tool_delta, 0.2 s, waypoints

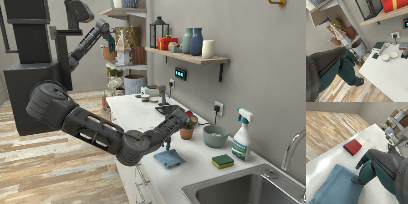R 67 609 1013, 3 100 -5, -50 6 86, 16, tips 15 25 124, 15 69 125, 6 43 74, -10 41 66. L -319 160 1682, 1 100 9, -14 9 -99, 52, tips 15 -13 124, 21 -80 126, 4 -80 126, -13 -81 121. Base. Camera 1571, 0 33 94, 100 0 0

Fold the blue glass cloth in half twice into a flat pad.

R500502512499500500499t500500500i500500500m500500500r500500500 L500500500t500500500i500501500m501499500 B500500500
